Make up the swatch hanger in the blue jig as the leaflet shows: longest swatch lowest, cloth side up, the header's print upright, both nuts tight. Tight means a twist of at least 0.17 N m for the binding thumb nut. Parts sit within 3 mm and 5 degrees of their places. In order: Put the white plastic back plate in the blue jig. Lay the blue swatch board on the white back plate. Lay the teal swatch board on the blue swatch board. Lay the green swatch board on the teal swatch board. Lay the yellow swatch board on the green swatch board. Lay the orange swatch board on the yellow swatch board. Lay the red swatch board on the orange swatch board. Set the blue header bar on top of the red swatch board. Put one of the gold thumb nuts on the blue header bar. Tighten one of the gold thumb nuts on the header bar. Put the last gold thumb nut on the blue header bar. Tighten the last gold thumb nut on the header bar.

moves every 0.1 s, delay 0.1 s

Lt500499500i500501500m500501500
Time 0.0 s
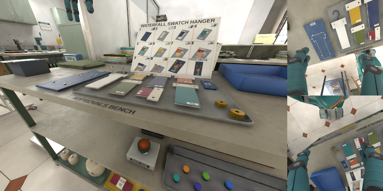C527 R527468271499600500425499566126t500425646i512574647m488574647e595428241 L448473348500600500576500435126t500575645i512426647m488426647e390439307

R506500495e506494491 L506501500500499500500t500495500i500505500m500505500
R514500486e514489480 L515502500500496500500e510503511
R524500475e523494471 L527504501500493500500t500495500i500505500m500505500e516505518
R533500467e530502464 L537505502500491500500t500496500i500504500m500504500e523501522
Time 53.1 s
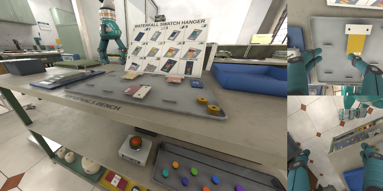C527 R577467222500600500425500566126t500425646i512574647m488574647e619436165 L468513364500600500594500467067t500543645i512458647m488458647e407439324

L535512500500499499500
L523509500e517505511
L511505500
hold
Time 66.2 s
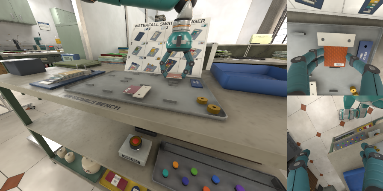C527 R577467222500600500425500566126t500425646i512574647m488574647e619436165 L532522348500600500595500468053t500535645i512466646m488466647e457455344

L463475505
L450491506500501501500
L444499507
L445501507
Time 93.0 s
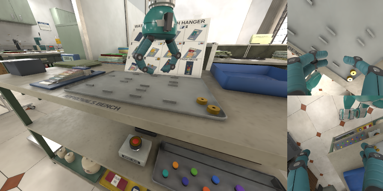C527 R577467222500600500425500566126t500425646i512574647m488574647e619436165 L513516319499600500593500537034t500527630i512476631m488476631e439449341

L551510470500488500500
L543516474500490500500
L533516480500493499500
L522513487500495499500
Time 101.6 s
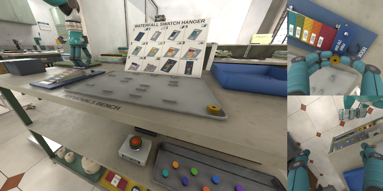C527 R577467222500600500425500566126t500425646i512574647m488574647e619436165 L425520370500600500511500599016t500519629i512486631m488485630e394435308

L500500499500557499500
L500500499500556500500e498503499
L500500500501556500500
L500500500501557500500
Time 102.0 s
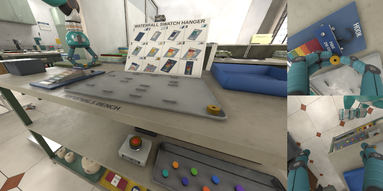C527 R577467222500600500425500566126t500425646i512574647m488574647e619436165 L426520370500600500575500566016t500519629i512486631m488485630e394436308

L500500500500557500500e499503500
L500500500500556500500
L500500500500556500500
L499500499500557500500
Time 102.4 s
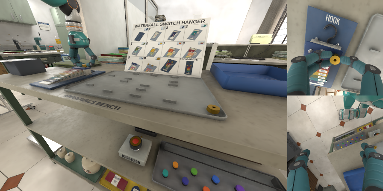C527 R577467222500600500425500566126t500425646i512574647m488574647e619436165 L426520370500600500599500488016t500519629i512486631m488485630e393437308

L499500499500556499500e498504499
L499500500500556499500
L499500500501556500500
L499500500501557500500
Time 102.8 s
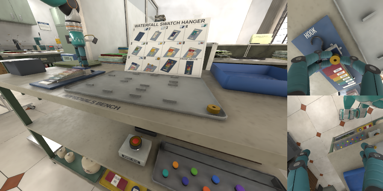C527 R577467222500600500425500566126t500425646i512574647m488574647e619436165 L426520370500600500549500413016t500519629i512486631m488485630e393437307

L500500500500552500500e498504500
L500500500500532500500
L499500500500512500500t500497499i500503498
Lt500498500m500503498
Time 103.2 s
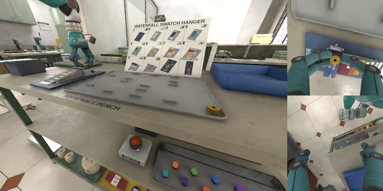C527 R577467222500600500425500566126t500425646i512574647m488574647e619436165 L426520370500600500481500402016t500519629i512486631m488485630e392439307

hold
L500500500500496500500i500502499m500502499
L500499500500475500500t500499500i500501500m500501500
L500498499500453500500t500500499i500499500m500499500
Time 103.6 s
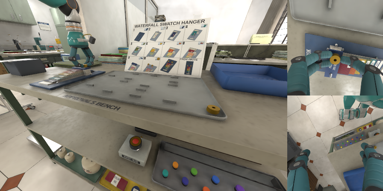C527 R577468222500600500425500566126t500425646i512574647m488574647e619436165 L425520370500600500480500402017t500519630i512486630m488485630e392438307

L500498500500442500500t500502499i500497500m500498500
L501499500500440500500t500503500i500496500m500497500e500500500
L501499500500440500500t500503500
L501500500500441500500t500501500i500497500m500497500
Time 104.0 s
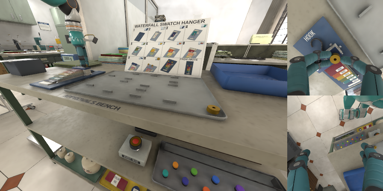C527 R577468222500600500425500566126t500425646i512574647m488574647e619436165 L426520370499600500547500412020t500521630i512484631m488484631e393437307

L500500500500441500500
L500500501500440500500t500499500e500500500
L500500501500440500500
L501500501500440500500t500499500
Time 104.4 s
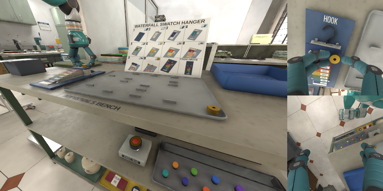C527 R577468222500600500425500566126t500425646i512574647m488574647e619436165 L426520370499600500600501492025t500522630i512480631m488481631e393436307

L500500500500439500500
L500500500500440500500e500500500
L500500500500440500500
L500500500499440500500
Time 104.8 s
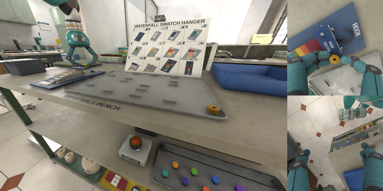C527 R577468222500600500425500566126t500425646i512574647m488574647e619436165 L426520370500600500568500573024t500521629i512480631m488480631e393436308

L500500500499439500500
L499500500500441500500e500500500
L500500500500440500500
L500500500500440500500
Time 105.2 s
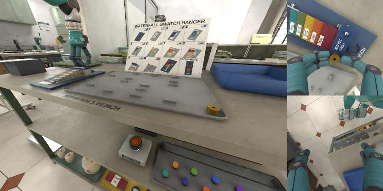C527 R577468222500600500425500566126t500425646i512574647m488574647e619436165 L426520370500600500497500600024t500521629i512480631m488480631e394435308

L500500500500440500500
L500500500499440500500e500499499
L499501500499440500500
L499501500500440500500t500496500i500504500m500504500
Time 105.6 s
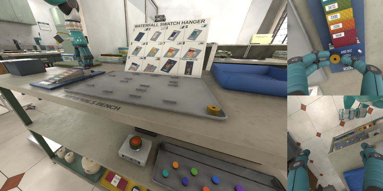C527 R577468222500600500425500566126t500425646i512574647m488574647e619436165 L426520370500600500414500551024t500521629i512480631m488480631e394434308

L500501499500440501500t500495500i500505500m500505500e501498500
L501501499499448500500i500505500
L500501500500490500500t500500499i500500499m500500499
L500501500500535500500t500496497i500503498m500503498
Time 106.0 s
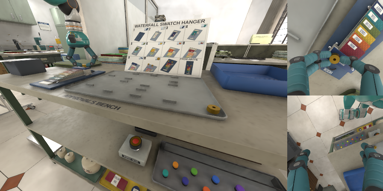C527 R577467222500600500425500566126t500425646i512574647m488574647e619436165 L425520370500600500403500476018t500519630i512483631m488483631e395433308

L500500500500555500500t500492495i500507496m500506496e498504500
L500500501500560500500t500490495i500508496m500507497
L500500501500560500500t500490495i500509496m500508497
L500500500500561500500t500491496
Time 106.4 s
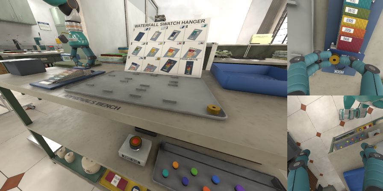C527 R577467222500600500425500566126t500425646i512574647m488574647e619436165 L426520370500600500406500534016t500517628i512484630m488485629e395434308

L500499500500560499500t500492496i500508497m500507497e497504499
L500499500501560499500i500507497
L500500500501559500500t500493497m500506498
L500500500500560500500t500494497i500506498m500505498
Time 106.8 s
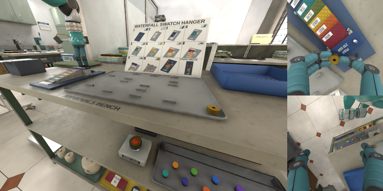C527 R577468222500600500425500566126t500425646i512574647m488574647e619436165 L425520370500600500458501591015t500517629i512484630m488485630e394435308

L501500500500561500500e499504500
L500500499501560500500t500495497i500505498
L500500499501560500500m500504498
L500500500500560500500
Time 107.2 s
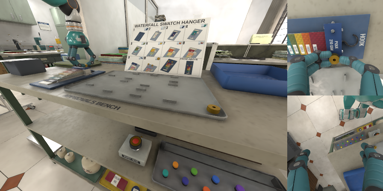C527 R577467222500600500425500566126t500425646i512574647m488574647e619436165 L426520370500600500554500584016t500517629i512484630m488485630e394435308

L500500500500561500500t500495498i500504498m500503499e498504500
L500500500500561499500
L500500500500559499500
L500500500501560500500
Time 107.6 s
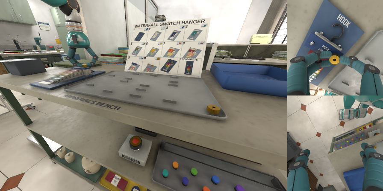C527 R577467222500600500425500566126t500425646i512574647m488574647e619436165 L426520370500600500600500510016t500518629i512484630m488485630e393436308

L500500500501560500500e497504498
L499500500500560500500
L499500500500560500500
L499500500500561500500
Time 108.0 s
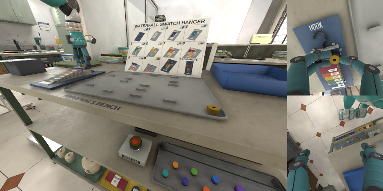C527 R577467222500600500425500566126t500425646i512574647m488574647e619436165 L426520370500600500578500437016t500518629i512484630m488485630e393437307

L500500500500560499500e498504499
L500500500500556499500
L500500500500535500500
L500500500500513500500
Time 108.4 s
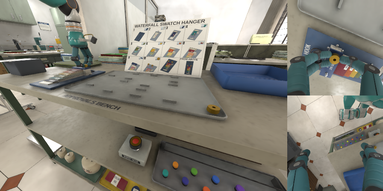C527 R577467222500600500425500566126t500425646i512574647m488574647e619436165 L426520370500600500500500400016t500518629i512484630m488485630e392438307

hold
L500500500500500500500
L500500500500495500500t500496498i500503499m500503499
L500499500500475500500t500499500i500501500m500501500
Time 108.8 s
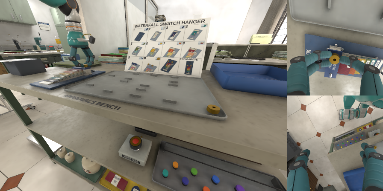C527 R577467222500600500425500566126t500425646i512574647m488574647e619436165 L426520370500600500479500402016t500518629i512484630m488485630e392438307

L500498500500453500500t500501500i500499500m500499500
L501498500500442500500t500502500i500498500m500498500e500500500
L501499500500440500500t500503499i500497499m500497499
L500499500499440500500
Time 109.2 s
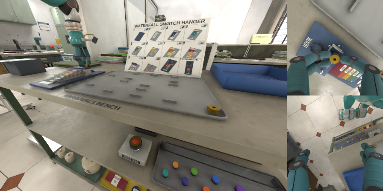C527 R577467222500600500425500566126t500425646i512574647m488574647e619436165 L426520370500600500525500403018t500519630i512483631m488483631e392437307

L500500500499440500500i500498500e501499501
L500500501500439501500m500499500
L500500501500439500500
L500500500500441500500
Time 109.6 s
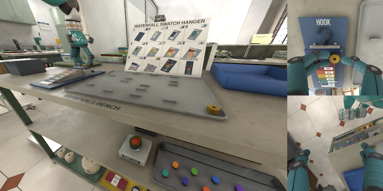C527 R577467222500600500425500566126t500425646i512574647m488574647e619436165 L426520370500600500596500471023t500521629i512481630m488481630e393437307

L500500500500441500500e500500500
L500500500499440500500t500500501m500499501
L500500501499439500500
L500501500500440500500e501499501
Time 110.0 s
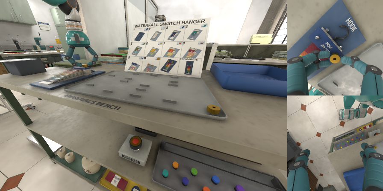C527 R577467222500600500425500566126t500425646i512574647m488574647e619436165 L426520370500600500583500556024t500521629i512481630m488481630e393436308

L500500500500440500500
L500500500500440500500
L499500500499440501500
L500500500499441500500e501500501
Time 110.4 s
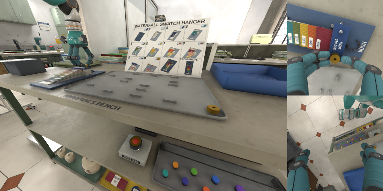C527 R577467222500600500425500566126t500425646i512574647m488574647e619436165 L426520370500600500507500600024t500521630i512481630m488480631e394435308

L500500500500440500500
L500500500500440500500
L499500500500440500500e501499501
L499501500500440500500
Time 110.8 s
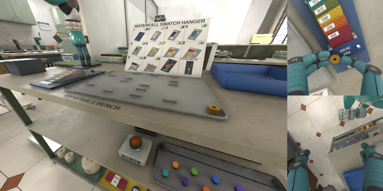C527 R577467222500600500425500566126t500425646i512574647m488574647e619436165 L426520370500600500427500569024t500521630i512481630m488480631e395433308

L500501500499440500500t500495500i500504500m500505500
L500502499499439500500i500505500e501499501
L501501500500448500500t500498500i500502500m500502500
L501501500500490500500t500497498i500502499m500502498
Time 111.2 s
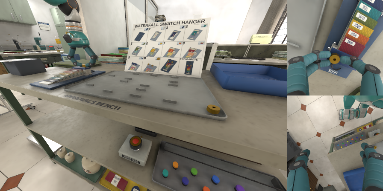C527 R577467222500600500425500566126t500425646i512574647m488574647e619436165 L425520370500600500401500486019t500519630i512483631m488483631e395433308

L500501500500534500500t500493495i500504497m500505496
L500500500500555500500t500489493i500507495m500508495
L500500500500560500500t500491495m500506497e498504499
L500499500500560500500t500491495i500508497m500508497
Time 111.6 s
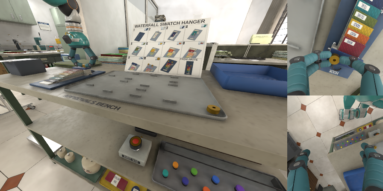C527 R577468222500600500425500566126t500425646i512574647m488574647e619436165 L425521370500600500400500501016t500517629i512484630m488484630e395433308

L500499501501560500500t500491496i500507498m500507498
L500499500501560500500t500492496
L501499500500560500500e498504500
L501500500500560500500t500493497i500506498m500506498
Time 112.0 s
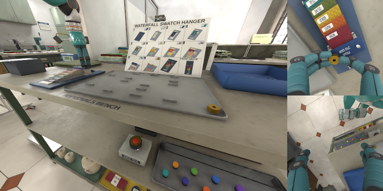C527 R577467222500600500425500566126t500425646i512574647m488574647e619436165 L426520370500600500448500585015t500517629i512484630m488485630e395433308

L500500500500560500500t500494497i500505498m500505498
L500499500500560500500
L500500500500561500500t500495497i500504498m500504498e498504500
L500500500501560499500
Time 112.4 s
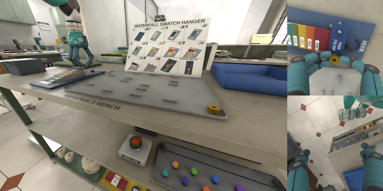C527 R577467222500600500425500566126t500425646i512574647m488574647e619436165 L426520370500600500534500594016t500517629i512484630m488485630e394435308

L500500500501561499500t500495498
L500500499500561500500
L500500499500560500500e498504499
L500500499500560500500
